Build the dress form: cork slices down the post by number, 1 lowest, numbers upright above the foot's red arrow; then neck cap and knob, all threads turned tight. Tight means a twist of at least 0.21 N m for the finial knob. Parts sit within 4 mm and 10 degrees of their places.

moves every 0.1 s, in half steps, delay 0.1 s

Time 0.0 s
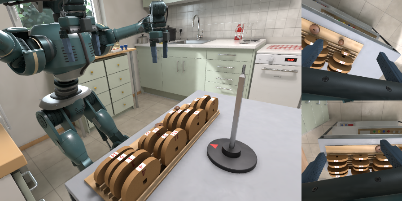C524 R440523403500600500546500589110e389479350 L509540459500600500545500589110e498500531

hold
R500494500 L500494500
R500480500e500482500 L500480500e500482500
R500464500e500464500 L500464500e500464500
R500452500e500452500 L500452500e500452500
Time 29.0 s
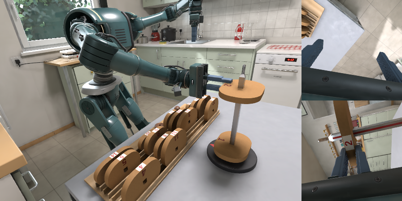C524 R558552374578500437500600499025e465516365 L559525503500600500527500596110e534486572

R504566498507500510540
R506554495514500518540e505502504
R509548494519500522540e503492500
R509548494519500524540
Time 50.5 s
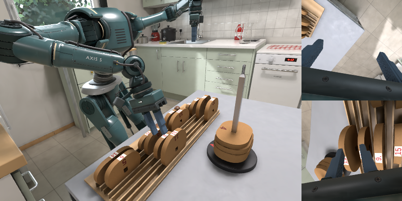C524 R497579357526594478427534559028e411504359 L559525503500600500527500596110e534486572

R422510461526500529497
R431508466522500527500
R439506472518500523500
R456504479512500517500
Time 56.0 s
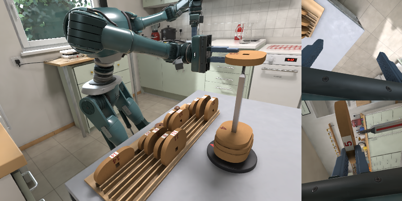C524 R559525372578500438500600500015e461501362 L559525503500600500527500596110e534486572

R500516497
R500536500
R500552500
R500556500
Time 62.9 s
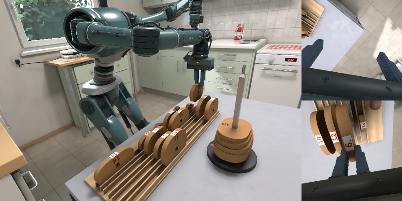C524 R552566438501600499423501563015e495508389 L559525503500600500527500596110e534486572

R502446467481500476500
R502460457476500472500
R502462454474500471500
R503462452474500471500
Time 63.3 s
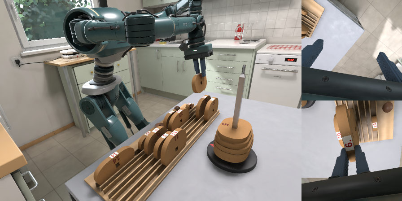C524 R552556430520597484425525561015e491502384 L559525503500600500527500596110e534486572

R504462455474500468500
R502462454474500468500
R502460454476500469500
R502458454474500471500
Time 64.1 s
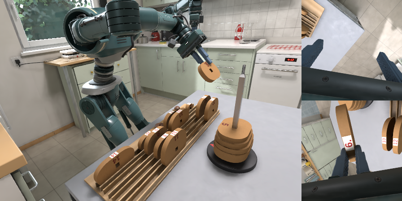C524 R553539411557568453447574542015e481494374 L559525503500600500527500596110e534486572

R501456456474500468500
R501456456476500469500
R500460457474500471500
R502464454474500471500
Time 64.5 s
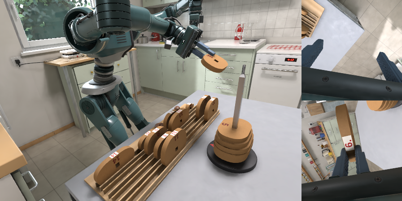C524 R553530402570544443466590527015e475492370 L559525503500600500527500596110e534486572

R504468451476500469500
R512474434477500470500
R519482414478500473500e456506475
R526492402479500474500
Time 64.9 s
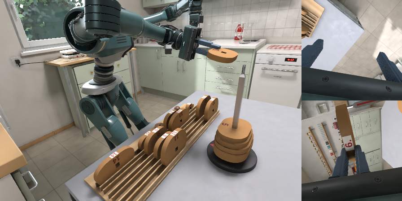C524 R555524389576518438485598511015e468494366 L559525503500600500527500596110e534486572

R528500406482500477500
R521506426486500482500
R516504449490500487500
R508502473
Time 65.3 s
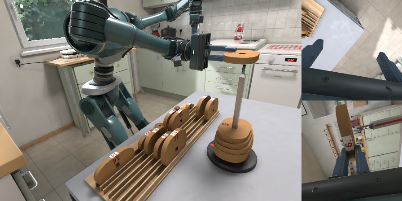C524 R560525373578501437499600500015e463497363 L559525503500600500527500596110e534486572

hold
hold
hold
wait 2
R502500501
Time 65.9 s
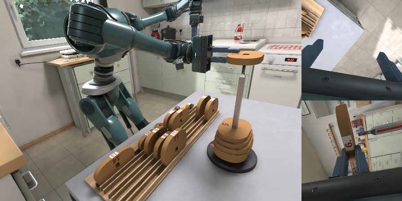C524 R560525371578500437499600499015e462498363 L559525503500600500527500596110e534486572

hold
hold
hold
R500516503
R499534504
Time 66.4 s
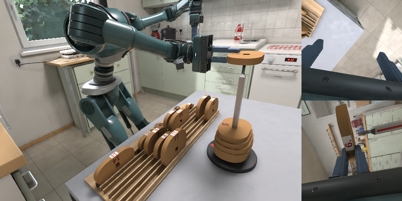C524 R560526372578500437499600499015e463498363 L559525503500600500527500596110e534486572

R500550503e514518505
R500556500e518518506
R500560500e518520509
R500564500
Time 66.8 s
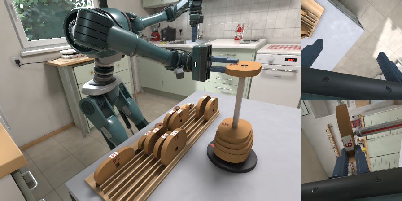C524 R560535372578500437499600499015e466502364 L559525503500600500527500596110e534486572

R500570500
R500568500500500500540
R500562500500500500540
R502556501502500501540
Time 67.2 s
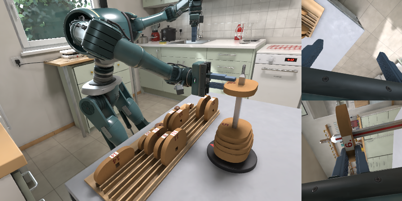C524 R560549372578500437499600499019e469509366 L559525503500600500527500596110e534486572

R500554500507500508540e513512510
R500556500512500514534
R500552500514500518500
R500548500512500517500
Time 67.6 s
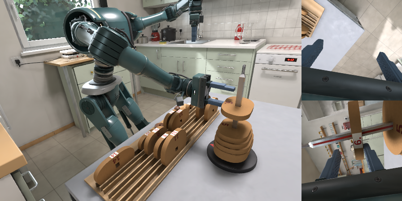C524 R560562372577511437491599506055e471512368 L559525503500600500527500596110e534486572

R500536500509500512500
R500526500507500508500
R499514502
R500504500503500502500
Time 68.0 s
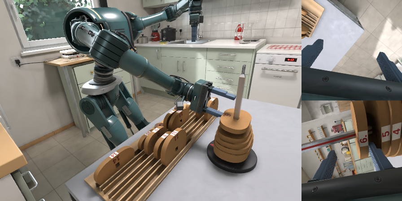C524 R560568372576518438485598511066e471513368 L559525503500600500527500596110e534486572

hold
hold
hold
hold
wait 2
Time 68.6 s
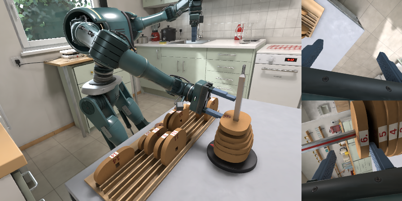C524 R560568372576520438485598512067e471513368 L559525503500600500527500596110e534486572

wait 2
R483500512
R469502524502500504496
R463506532510500513500
R468510533516500522493e490478490
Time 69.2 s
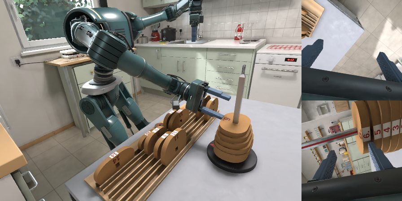C524 R555568376575524439481597515063e469513367 L559525503500600500527500596110e534486572

R469514534521500528500
R466518535523500530496
R466516535526500529500
R465516536524500531496
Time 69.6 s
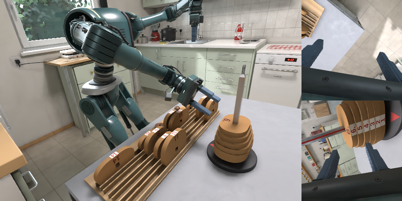C524 R548572383568548445462588530054e467509365 L559525503500600500527500596110e534486572

R465514536524500531500
R464514538524500531495
R464514538526500529500
R465514536523500530496e502484501
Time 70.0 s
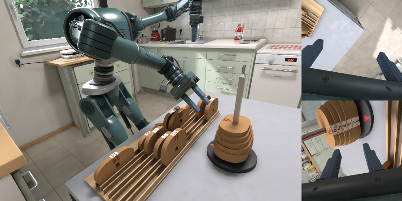C524 R540575392553573457443568546041e465506364 L559525503500600500527500596110e534486572

R464514538523500530500e503480500
R464512538524500531496
R461514538524502531500
R464508538526502529495
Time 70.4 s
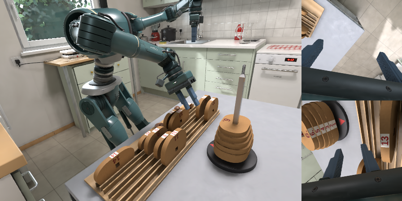C524 R533577399538587469432549555037e466503364 L559525503500600500527500596110e534486572

R461512538524500531500
R462510537524500531496
R463510540524500531500
R463508540524500528497
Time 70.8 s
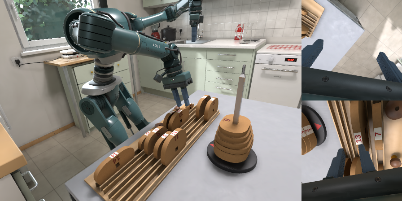C524 R526579407518597485425523562028e466503364 L559525503500600500527500596110e534486572

R466506535521500526500
R471504528519500522500
R479504522512500517500
R488504513507500510500
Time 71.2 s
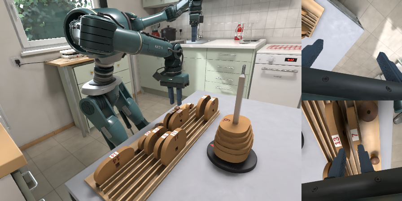C524 R519580414501600499423502563025e467504365 L559525503500600500527500596110e534486572

R494502508504500505500
hold
hold
hold
R503516500
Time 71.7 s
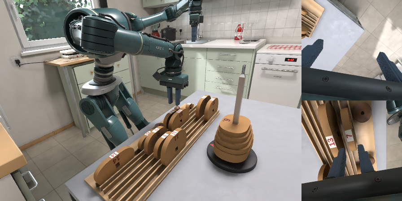C524 R519580415500600500423500563025e467504365 L559525503500600500527500596110e534486572

R504530501
R503540502e512510507
R502542501
R502538501
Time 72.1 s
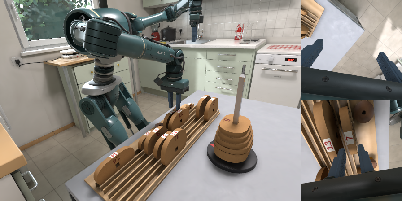C524 R519588415500600500423500563025e469506366 L559525503500600500527500596110e534486572

R500532500
R500520500
hold
hold
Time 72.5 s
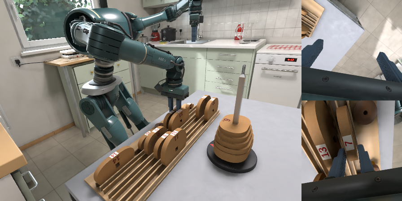C524 R519592415500600500423500563025e470509367 L559525503500600500527500596110e534486572

R500500500500500500475
hold
hold
hold
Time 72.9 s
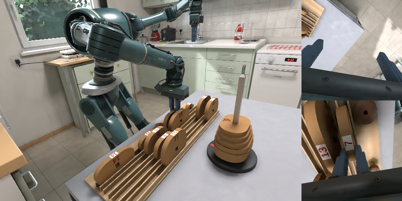C524 R519592415500600500423500563015e470509367 L559525503500600500527500596110e534486572

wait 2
R500478500
R500452500
R498426499
R500410500
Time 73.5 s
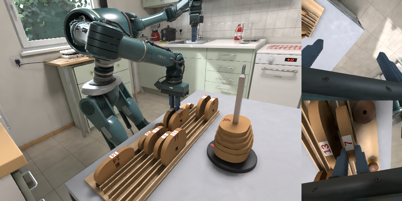C524 R519586415500600500423500563015e468505365 L559525503500600500527500596110e534486572

R502402497498500499500e486454492 Le501500498
R507404490496500495500e485454494
R519422482488500486500
R529444472480500477500
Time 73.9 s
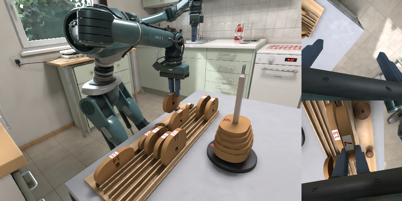C524 R521564413505600496423506563015e465496364 L559525503500600500527500596110e534486572

R535454464476500472500
R536454462477500470500
R538454463476500469500
R538452463474500471500
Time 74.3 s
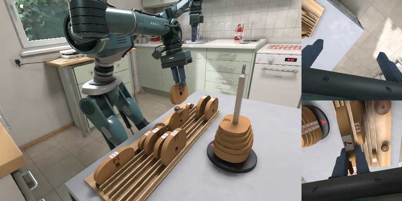C524 R529555405526595480427533560015e463493363 L559525503500600500527500596110e534486572

R535452464474500471500
R535452464477498470500
R535452464477498470500
R535450464474500471500e494482501
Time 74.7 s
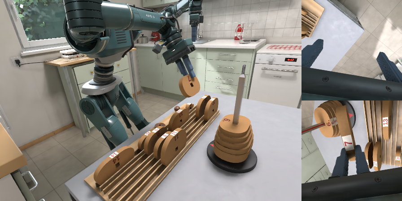C524 R535546399542584466435554553015e461491363 L559525503500600500527500596110e534486572

R536450465474500471500e496488499
R535448466476500469500e494494498
R534450465477500470500e494496498
R534450465476500469500
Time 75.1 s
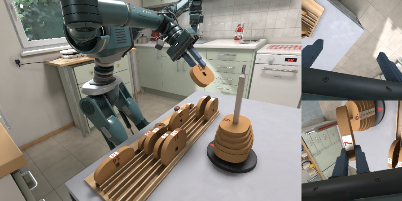C524 R543534390560564451450577540015e460489363 L559525503500600500527500596110e534486572

R534446465476500469500
R534448465474500471500
R534454465476500472500
R534464465477500470500
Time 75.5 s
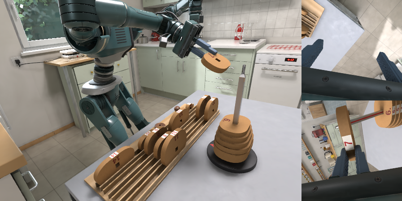C524 R550524383571540442468591525015e459489362 L559525503500600500527500596110e534486572

R532480464476500469500
R532496464476500469500
R534508465479500472500e513520502
R530516467479500474500
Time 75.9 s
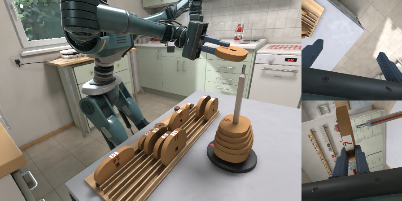C524 R556522376576517438486598510015e461493362 L559525503500600500527500596110e534486572

R522516474483498480500
R515512484488498486500
R509506492
hold
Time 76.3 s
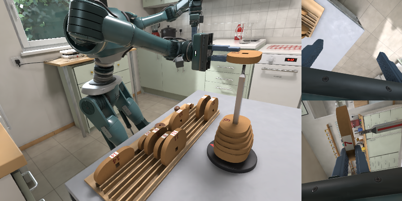C524 R561524372578501437499600500015e463496363 L559525503500600500527500596110e534486572

hold
hold
R499520502
R498542503
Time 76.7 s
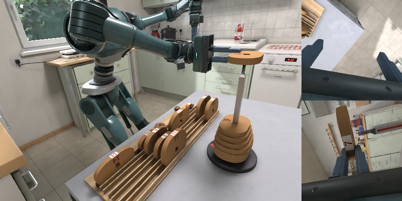C524 R561526372578501437499600500015e463497363 L559525503500600500527500596110e534486572

R499558502498500499500
R500562500e518524506
R500570500e522526511
R500578500e525530514
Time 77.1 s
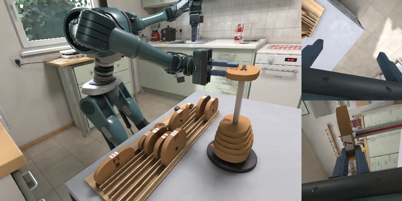C524 R561541372578500437500600499015e467502365 L559525503500600500527500596110e534486572

R500590500
R500598500
R500598500
R500588500502500501500e523546522
